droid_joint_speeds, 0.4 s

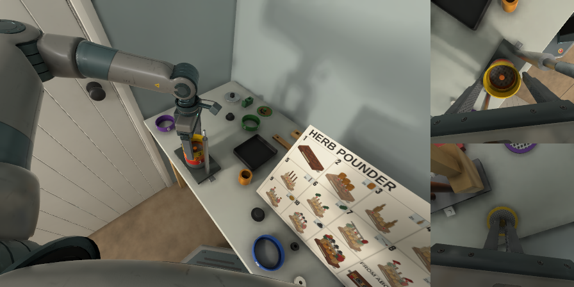R joints 117 117 -122 94 -103 83 -126, 234 -771 19, 0 0 -100, 96 29 0, 14. L joints 97 36 -107 120 -92 76 -8, 504 141 115, 0 0 -100, -100 4 0, 103. Torso joints 705. Base. Head 8 52. Camera 128 8 623, 61 9 -79, 14 -99 0

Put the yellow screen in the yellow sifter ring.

[-0.05, -0.04, 0.48, 0.23, 0.09, 0.48, 0.17, 0.93, 0.19, 0.20, 0.04, -0.18, 0.25, 0.11, -0.41, 0.20, 0.000, 0.000, 0.000, 0.000, 0.00, 0.00]
